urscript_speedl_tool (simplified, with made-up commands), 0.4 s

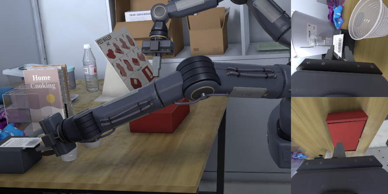R 1 386 1732, -16 91 -39, 94 3 -33, 0. L -364 463 1330, -79 33 52, 33 94 -9, 34. Base. Camera 1296, -3 26 96, 100 10 0

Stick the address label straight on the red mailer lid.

right: speedl(in_tool([0.001, 0.000, 0.000, 0.00, 0.00, 0.00]), a=5)
right: rq_move(255)
left: speedl(in_tool([0.000, 0.001, 0.007, 0.02, 0.01, -0.01]), a=5)
left: rq_move(255)
set_base([0.000, 0.000, 0.000])
